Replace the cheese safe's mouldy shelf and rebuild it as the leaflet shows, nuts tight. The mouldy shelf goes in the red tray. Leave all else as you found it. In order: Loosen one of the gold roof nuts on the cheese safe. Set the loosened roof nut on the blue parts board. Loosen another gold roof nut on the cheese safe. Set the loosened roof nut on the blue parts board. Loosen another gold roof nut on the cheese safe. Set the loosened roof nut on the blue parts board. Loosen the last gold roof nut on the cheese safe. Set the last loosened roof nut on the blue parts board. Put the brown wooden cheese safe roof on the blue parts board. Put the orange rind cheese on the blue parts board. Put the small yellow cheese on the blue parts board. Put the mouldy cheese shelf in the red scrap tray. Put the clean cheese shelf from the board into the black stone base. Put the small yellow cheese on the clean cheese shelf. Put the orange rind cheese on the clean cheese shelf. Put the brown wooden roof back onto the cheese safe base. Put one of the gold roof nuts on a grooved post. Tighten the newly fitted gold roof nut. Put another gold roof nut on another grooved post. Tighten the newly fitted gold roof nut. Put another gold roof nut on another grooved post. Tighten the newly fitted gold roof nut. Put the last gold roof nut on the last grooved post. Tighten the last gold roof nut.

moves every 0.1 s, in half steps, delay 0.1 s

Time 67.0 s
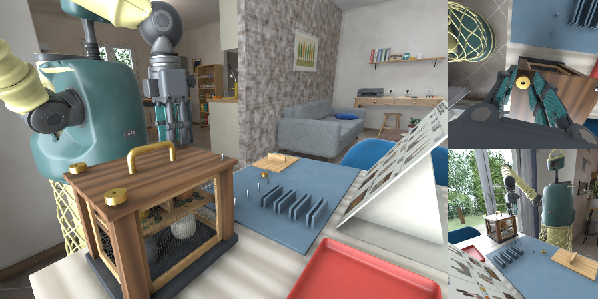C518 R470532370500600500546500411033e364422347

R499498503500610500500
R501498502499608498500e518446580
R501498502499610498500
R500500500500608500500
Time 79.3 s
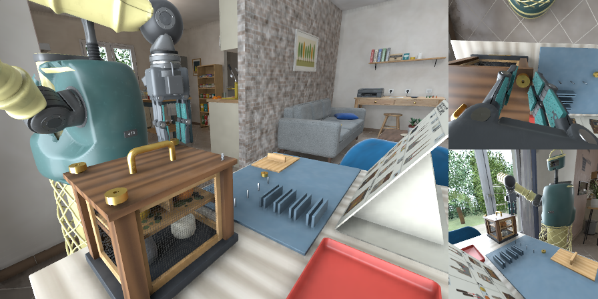C518 R470531371500600500586500551033e362444326

R499502503500594500500e500464528
R499498503499608498500
R501498502499608498500
R500498500500608500500e503450542
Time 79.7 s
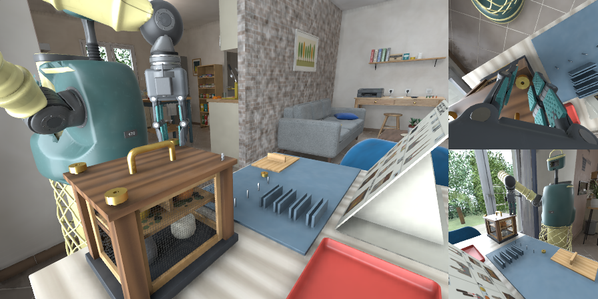C518 R470532371500600500600500494033e362438332

R500500500502610499500
R500500500499610498500e504448551
R499498503500608500500
R499498503500608500500
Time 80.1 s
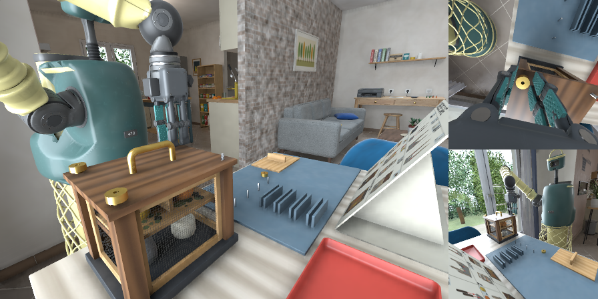C518 R470532371500600500554500416033e363424345

R500500500499608498500e513442571
R500500500499610498500
R500500500500610500500
R501498502500610500500e522450587
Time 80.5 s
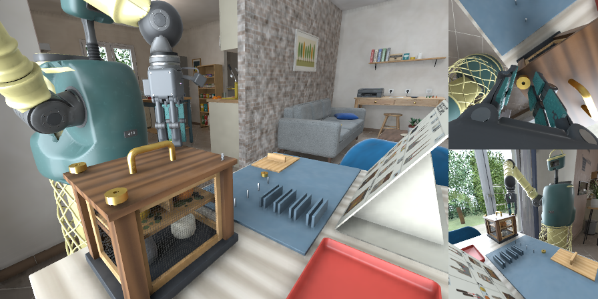C518 R470532371500600500485500401033e366414357

R501498502499608498500
R498500501499608498500
R498500501500608500500e533462594
R501498502500608500500
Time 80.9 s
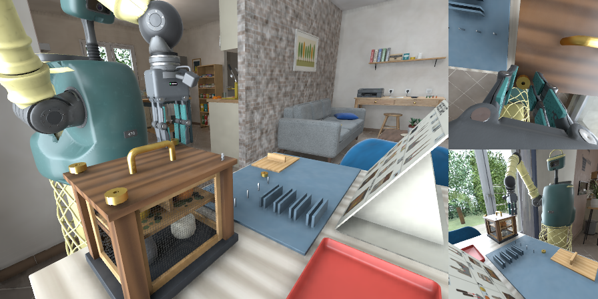C518 R470532371500600500411500455033e374401383

R500500500500610500500
R501500502499608498500e540480599
R501500502499608498500
R499500498500608500500
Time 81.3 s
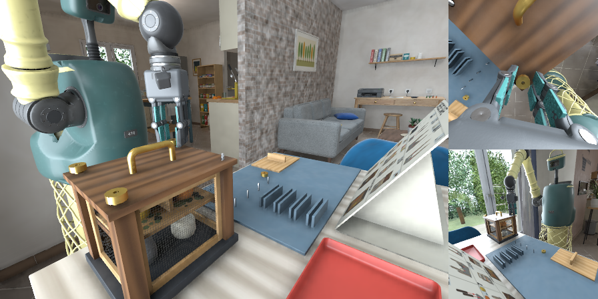C518 R470532371500600500407500536033e383397405

R498500501500600500500e544498593
R501500502500562500500
R500500500500522500500
hold
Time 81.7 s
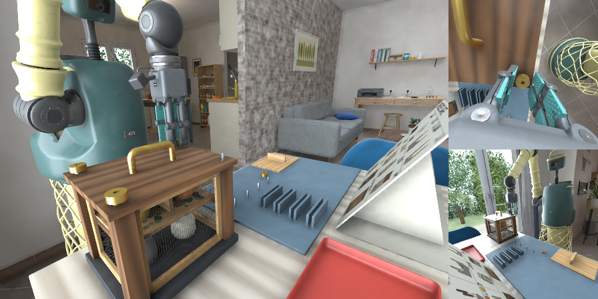C518 R470531371500600500442500582033e389397418

hold
hold
hold
R499500498
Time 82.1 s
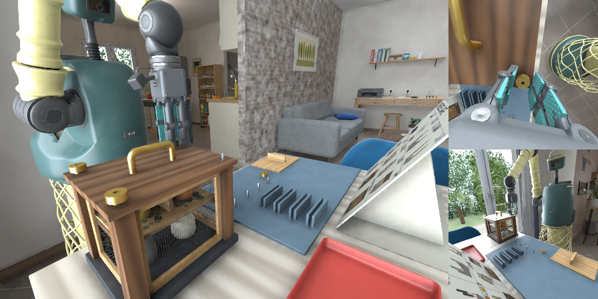C518 R470532371500600500443500582033e389397418

hold
R500500500
hold
hold
R500500500500498500479
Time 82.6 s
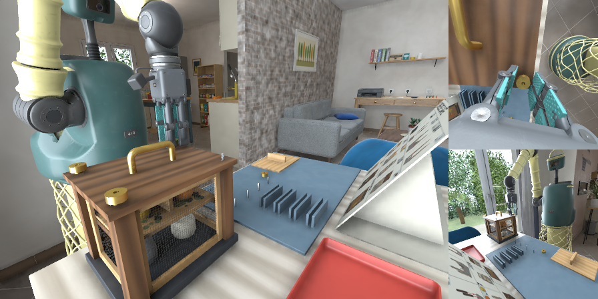C518 R470532370500600500442500582033e389397418

R500500500500494500500
R500500500500486500500
R500500500500474500500
R500500500500440500500e473500444
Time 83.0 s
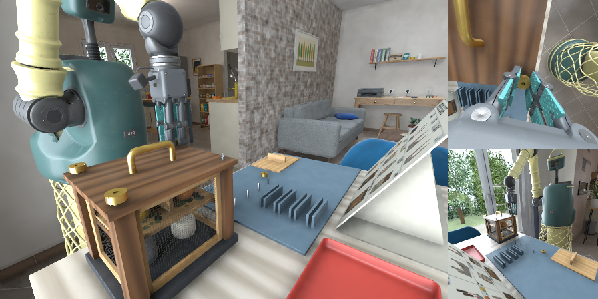C518 R470532370500600500434500575021e388397415

R500500500500406500500
R500498500500394500500e453508398
R500498500500390500500
R500498500501390502500
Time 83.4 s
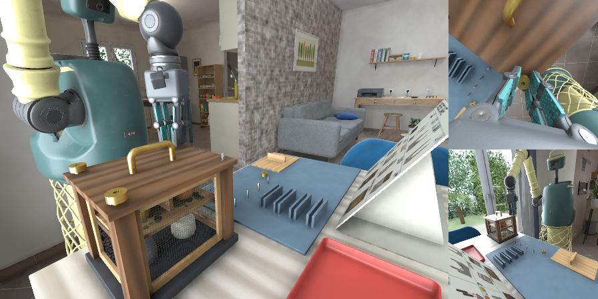C518 R470532370500600499400500508020e379398395

R501498502501390502500e458530390
R501498502501392502500
R500498500503390501500
R500498500501390502500e465550395
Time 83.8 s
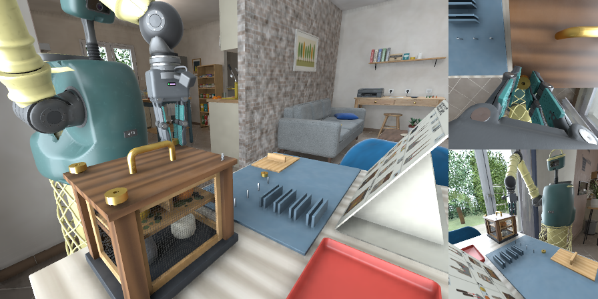C518 R470532371500600499428500431021e370405373

R500496500501392502500
R502496499501392502500
R503496501501390502500e480558412
R503496501501390502500
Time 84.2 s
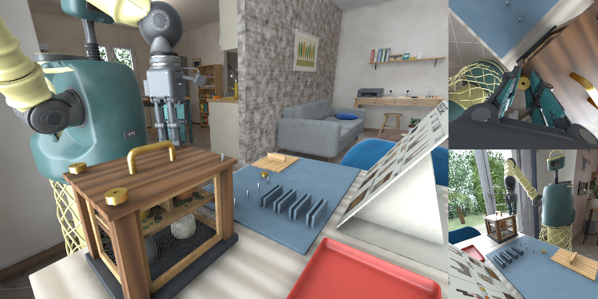C518 R470532371500600500492500400021e366414358

R502496499501392502500
R502496499500392500500e489558433
R502496499500392500500
R502496499500392500500e494556446
